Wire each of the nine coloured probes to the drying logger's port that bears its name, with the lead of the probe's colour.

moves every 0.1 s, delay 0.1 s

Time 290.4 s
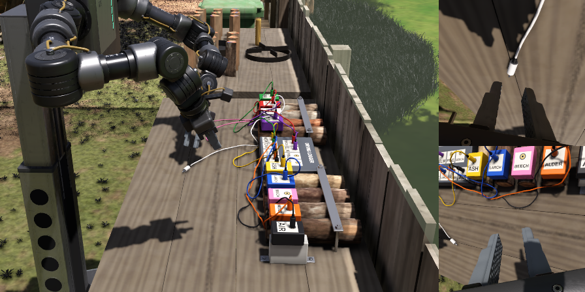C524 R495640564534585540530530410026e417580509 L472696670475584452589501455026e475621760

L494531488485501507500
L494528488491500504500
L496522491
L497516495499500500500
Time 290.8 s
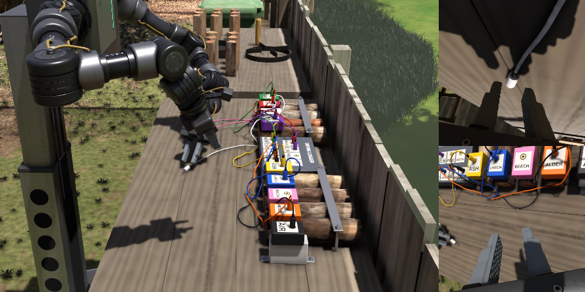C524 R495640564534585540530530410026e417580509 L470707665469574440589501454026e469630759

L499510498
L499506500500500500473
L500503501
hold
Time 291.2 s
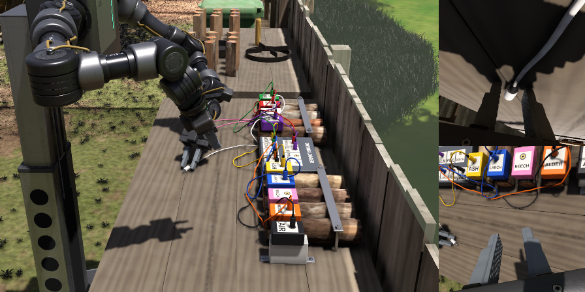C524 R495640564534585540530530410026e417580509 L470710665469574440589500454017e468632757

L500500500
hold
hold
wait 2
L499496500
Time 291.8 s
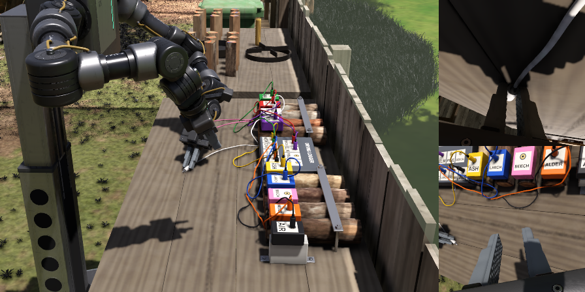C524 R495640564534585540530530410026e417580509 L470710665469574440589500454012e468632757

L500491500e504493503
L501483500
L502476500500500499500
L505465501500502493500
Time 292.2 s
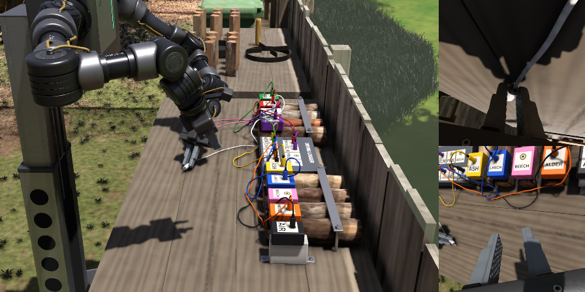C524 R495640564534585540530530410026e417580509 L470706665469574440589500454012e470628760

L509458501500505487500
L513455500500508481500
L516458500501510476500
L520464500503511473500
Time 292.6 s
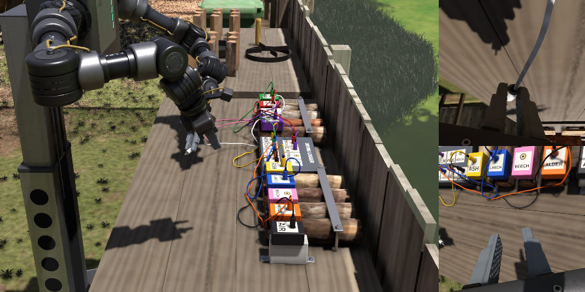C524 R495640564534585540530530410026e417580509 L474689665481579443583482448012e475618764

L522471501504511473500
L522476500505511474500
L523480501506510474500e514477490
L523483501508510474500
